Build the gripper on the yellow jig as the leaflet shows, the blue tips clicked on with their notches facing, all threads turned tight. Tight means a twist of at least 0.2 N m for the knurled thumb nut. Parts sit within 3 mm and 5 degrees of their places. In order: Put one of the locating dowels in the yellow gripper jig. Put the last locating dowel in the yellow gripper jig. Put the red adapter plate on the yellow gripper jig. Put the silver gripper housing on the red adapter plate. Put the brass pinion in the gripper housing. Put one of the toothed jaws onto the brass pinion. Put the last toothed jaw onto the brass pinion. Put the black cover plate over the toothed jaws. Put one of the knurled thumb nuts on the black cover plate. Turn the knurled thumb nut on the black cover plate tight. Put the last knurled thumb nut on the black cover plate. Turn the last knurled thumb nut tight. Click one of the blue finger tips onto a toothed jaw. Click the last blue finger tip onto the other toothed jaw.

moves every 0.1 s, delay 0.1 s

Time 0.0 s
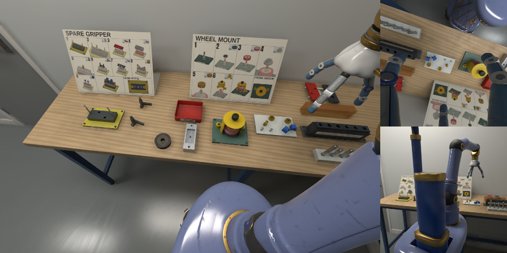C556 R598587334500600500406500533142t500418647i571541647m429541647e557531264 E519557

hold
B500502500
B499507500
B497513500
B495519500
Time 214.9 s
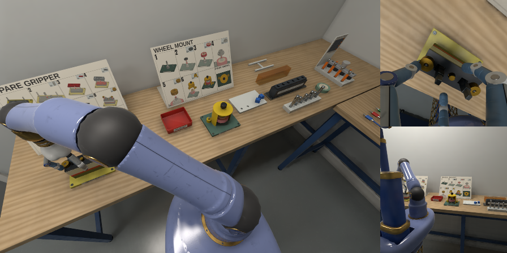C554 R396642311499600498589502545079t500447647i539523647m461522646e470557285 E486554

R501500519t500522497
R500500521t500523497
R500500522t500525496
R499500521t500526496
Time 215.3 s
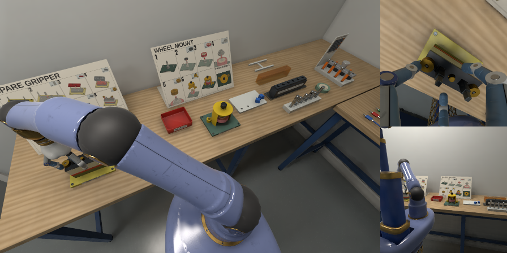C554 R396642313500600497588502547079t500448647i539523647m461522646e469558287 E486554

R498500520t500528495
R501500513t500531495
R502500501t500528494
R496499495t500498501
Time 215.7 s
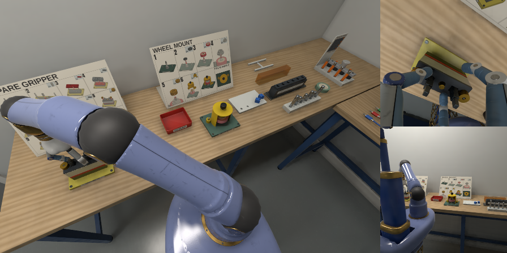C554 R394642316499600498590501543062t500473643i539523647m461522646e467560287 E486554

R494501496t500483504
R496500501t500481504
R497499504t500480503
R492500501t500482502
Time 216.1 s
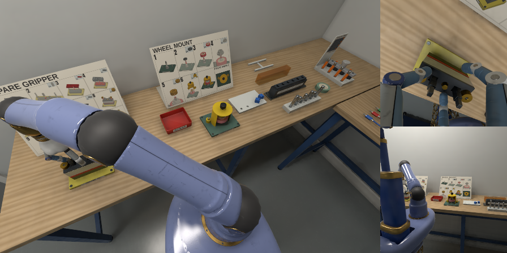C554 R393642316500600499591501542068t500464645i539523647m461522646e466562287 E486554

R488501496t500488501
R489500489t500499500
R493500482t500504500
R497499485t500505500
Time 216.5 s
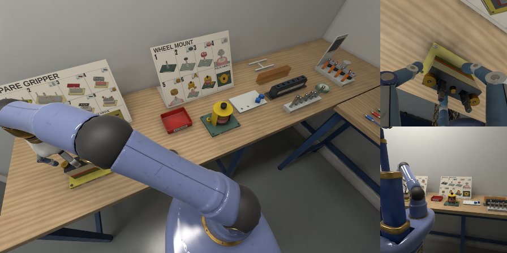C554 R389642313500600499591501542077t500451647i539523647m461522646e464565287 E486554

hold
hold
hold
R507500492
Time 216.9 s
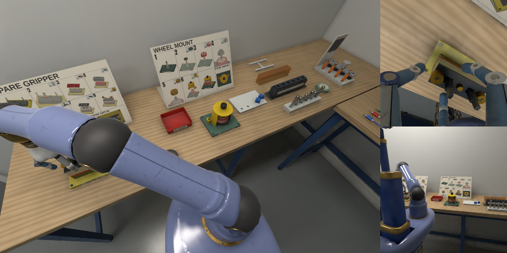C554 R388642311500600499591501542074t500454647i539523647m461522646e464565285 E486554

R515500485
R518498489
R516499497
R510500505
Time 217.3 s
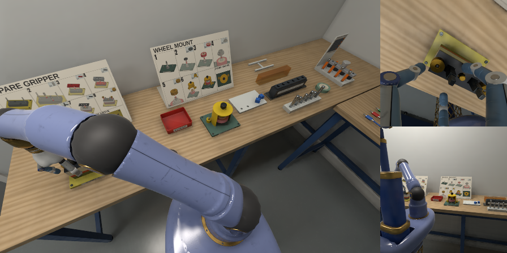C554 R394642307499600499591501542074t500455647i539523647m461522646e468559282 E486554

R505500510
R503499512
R502500511
R502500513
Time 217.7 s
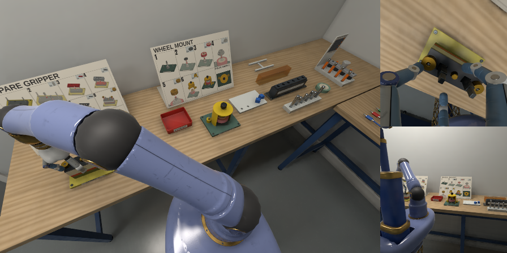C554 R396642310500600498590501543076t500451647i539523647m461522646e470557284 E486554

R502500514t500505499
Rt500508499
R501499511t500512499
Rt500514499
